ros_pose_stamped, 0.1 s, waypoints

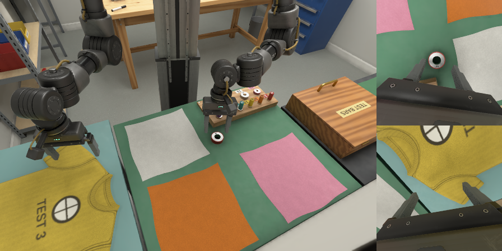R 408 -356 879, 0 0 -100, 0 -100 0, 110. L 333 104 848, 26 -3 -96, -11 -99 0, 64. Base. Camera 772 -69 1406, -64 10 -76, 12 99 2
right_pose: {position: {x: 0.4081, y: -0.3557, z: 0.8792}, orientation: {x: -1.000, y: 0.000, z: 0.000, w: 0.000}}
right_gripper: {position: 0.1100}
left_pose: {position: {x: 0.3332, y: 0.1040, z: 0.8480}, orientation: {x: 0.990, y: -0.057, z: 0.132, w: 0.009}}
left_gripper: {position: 0.0641}
base: {forward: 0.0000, left: 0.0000, turn_left: 0.000}

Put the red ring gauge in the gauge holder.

right_pose: {position: {x: 0.4095, y: -0.3555, z: 0.8784}, orientation: {x: -1.000, y: 0.000, z: 0.000, w: 0.000}}
left_pose: {position: {x: 0.3401, y: 0.1095, z: 0.8177}, orientation: {x: 0.990, y: -0.050, z: 0.130, w: 0.006}}
base: {forward: -0.0001, left: 0.0001, turn_left: 0.000}
